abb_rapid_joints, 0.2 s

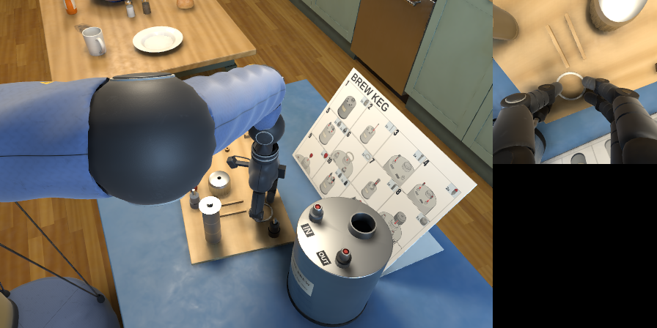R joints 98 18 -123 90 -60 8 97, 811 -64 32, 0 0 -100, 44 90 0, 36, tips 0 -34 176, 15 22 178, -15 28 177. Torso joints 785. Base. Camera 651 -658 845, 13 67 -73, 98 -19 0
MoveAbsJ [98.5,18.3,-123.1,89.5,-60.0,8.0,97.2], vmax, fine, tool0;
g_MoveTo 36.4;
Set_thumb [0.0,-33.7,176.5];
Set_index [15.2,21.9,178.2];
Set_middle [-15.2,28.5,177.2];
Set_torso [784.8];
Set_base [0.0,0.0,0.0];

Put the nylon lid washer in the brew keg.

MoveAbsJ [99.3,18.6,-122.5,90.2,-60.6,8.3,97.4], vmax, fine, tool0;
g_MoveTo 20.2;
Set_thumb [0.0,-28.6,175.6];
Set_index [15.2,17.0,176.8];
Set_middle [-15.2,28.1,177.0];
Set_base [0.0,0.1,0.0];
